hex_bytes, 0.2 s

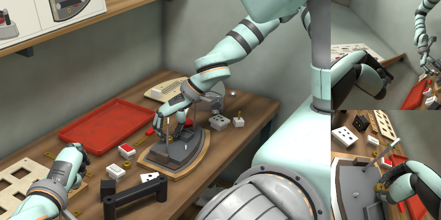R 25 601 946, -1 100 0, -99 -1 -11, 13, tips 12 26 104, 20 53 105, 5 52 105. L -133 483 666, 18 53 83, -12 85 -51, 0, tips 18 -37 67, 15 -39 104, 5 -37 62. Base. Camera 650, 1 49 87, 100 -3 0

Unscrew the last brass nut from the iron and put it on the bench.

8007FA7F78128008C7FFF8057CD81980A82480F804817810800800800800800800FFF800800800800800800800800800800800800
